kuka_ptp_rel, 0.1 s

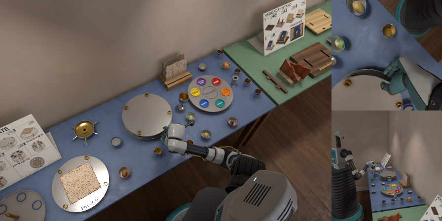R joints -1 28 122 14 -102 -131, 396 -414 86, 66 -52 -54, -42 33 -84, 23, tips 15 28 124, 21 66 125, 4 66 125, -12 66 122, -28 69 109. Torso joints 342. Base. Camera 224 158 1268, 16 -50 -85, -95 -32 2

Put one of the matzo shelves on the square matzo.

PTP_REL {A1 0.17, A2 -0.61, A3 -1.16, A4 -1.66, A5 1.66, A6 -0.80}
GRIP(23.1)
